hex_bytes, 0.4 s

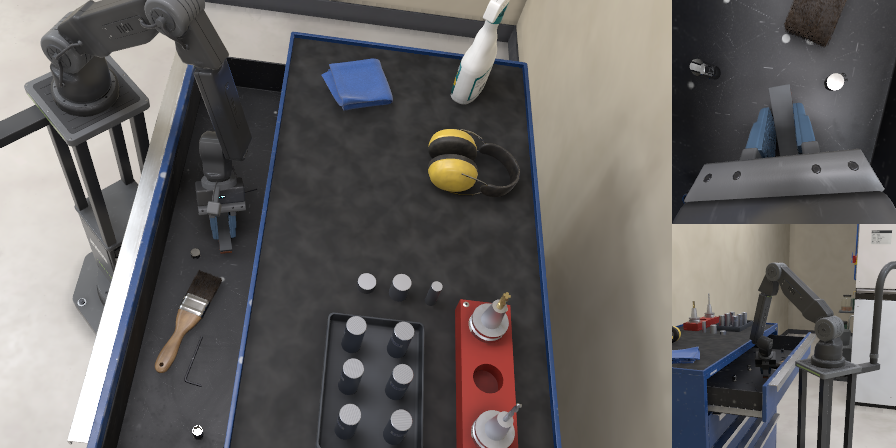R -103 1298 797, 10 85 -52, -98 0 -19, 24. Camera 2084, 9 84 53, 99 -10 0

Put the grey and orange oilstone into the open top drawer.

7E67FE828800800800FFE
